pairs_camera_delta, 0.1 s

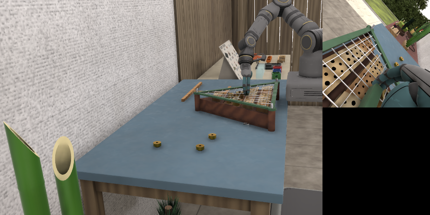R 384 -81 1517, 8 96 28, -34 29 -89, 59, tips 12 4 105, 20 75 106, 6 75 105. Base. Camera 491, -8 -96 -28

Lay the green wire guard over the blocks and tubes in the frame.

position x=+0 y=-1 z=+0 rotation rx=+0.1 ry=+0.0 rz=-0.1 grip=-15 thumb thumb_x=+1 thumb_y=+12 thumb_z=-1 index index_x=-1 index_y=-6 index_z=+0 middle middle_x=+0 middle_y=-6 middle_z=+0 | base forward=+0 left=+0 turn_left=+0.0
